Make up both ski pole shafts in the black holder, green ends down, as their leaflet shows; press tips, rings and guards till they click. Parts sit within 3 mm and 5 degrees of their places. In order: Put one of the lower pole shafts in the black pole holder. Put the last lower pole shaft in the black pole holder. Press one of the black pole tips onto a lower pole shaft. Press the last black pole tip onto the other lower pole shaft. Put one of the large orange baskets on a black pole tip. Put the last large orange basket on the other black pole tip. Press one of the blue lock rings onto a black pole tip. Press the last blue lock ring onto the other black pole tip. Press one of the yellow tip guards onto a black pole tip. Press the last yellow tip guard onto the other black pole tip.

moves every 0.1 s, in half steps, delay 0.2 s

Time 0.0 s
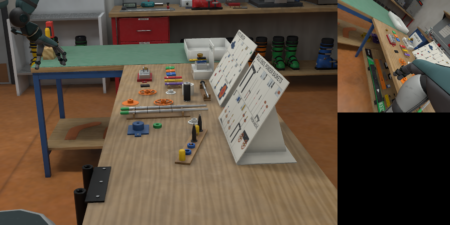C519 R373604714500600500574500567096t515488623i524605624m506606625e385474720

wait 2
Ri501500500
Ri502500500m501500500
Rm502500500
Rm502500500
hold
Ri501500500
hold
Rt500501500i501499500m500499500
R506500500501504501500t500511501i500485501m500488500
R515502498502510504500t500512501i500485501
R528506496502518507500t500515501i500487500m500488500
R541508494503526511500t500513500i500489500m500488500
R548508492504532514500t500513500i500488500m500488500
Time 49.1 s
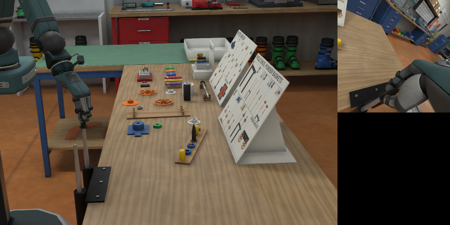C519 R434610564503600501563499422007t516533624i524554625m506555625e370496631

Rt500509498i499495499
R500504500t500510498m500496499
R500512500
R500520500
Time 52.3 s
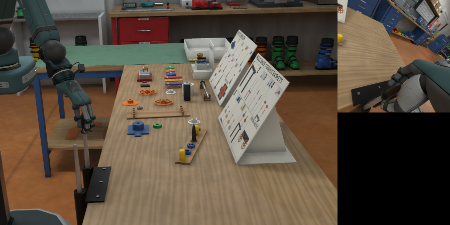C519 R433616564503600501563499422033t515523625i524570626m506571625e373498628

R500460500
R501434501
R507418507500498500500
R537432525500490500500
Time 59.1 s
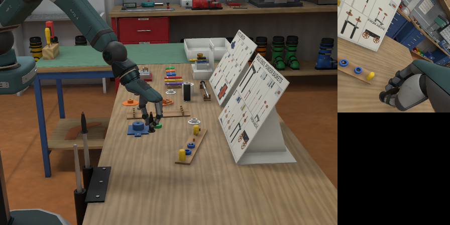C519 R479619576501600500583499444006t514534624i524555626m506555625e394513628

R427470420500518500500
R427472420500518500500
R427472420500518500500
R427470420500518500500
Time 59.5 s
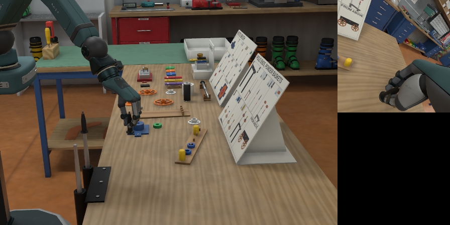C519 R464612559501600500574500433006t514534624i524555626m506555625e386509623

R427470420500518500500
R427470420499518501500
R428470422499516501500
R428472424500516500500
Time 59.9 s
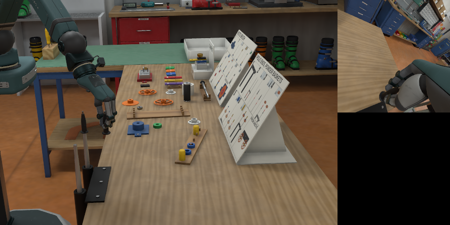C519 R449606542501600500564500423006t514534624i524555626m506555625e379507619

R437476432500516500500
R452482449500512500500
R472490469
R487496488
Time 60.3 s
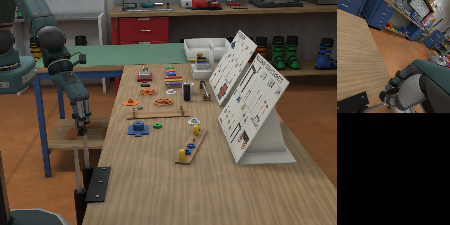C519 R436601528501600500555500417006t514534624i524555626m506555625e374507615

hold
R499498499500500500500
hold
hold
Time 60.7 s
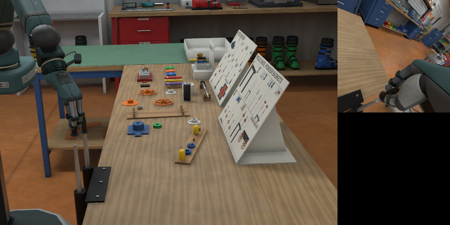C519 R435600527500600500555500416006t514534624i524555626m506555625e373507615

R499512501499500499500
R499522501
R499526501497498500500
R497528503497498500500
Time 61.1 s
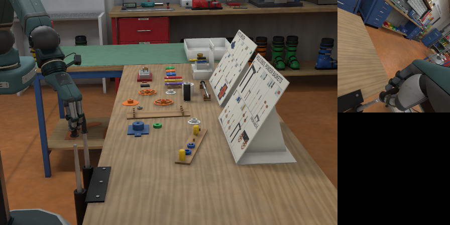C519 R435602527501600499555499416006t514534624i524555626m506555625e373508614

R499526501
R500520500
R500520500
R500518500
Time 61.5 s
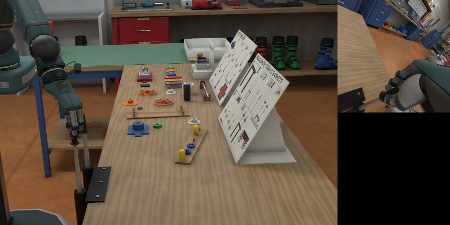C519 R434608527501600498555498417006t514534624i524555626m506555625e374509613

R500510500
hold
R499504501
hold
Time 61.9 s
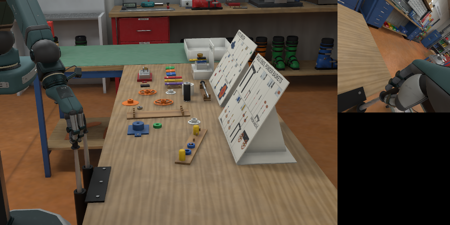C519 R434610527501600498555498417006t514534624i524555626m506555625e375510612

R500506500
R500512500
R500520500500500500500
R499526501
